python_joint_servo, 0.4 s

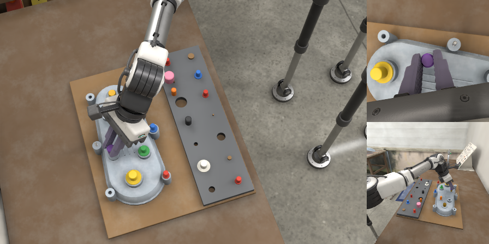R joints 26 90 -83 85 69 -73 -135, 903 195 86, 50 15 -85, 28 -96 -1, 17. Torso joints 569. Base. Camera 885 650 1134, -14 -39 -91, -93 36 -1
arm.servo_j([0.459, 1.578, -1.457, 1.490, 1.197, -1.279, -2.363])
arm.gripper.move(0.017)
torso.move(0.569)
base.move(0.000, 0.000, 0.000)

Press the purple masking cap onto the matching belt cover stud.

arm.servo_j([0.461, 1.560, -1.489, 1.493, 1.179, -1.248, -2.350])
arm.gripper.move(0.008)
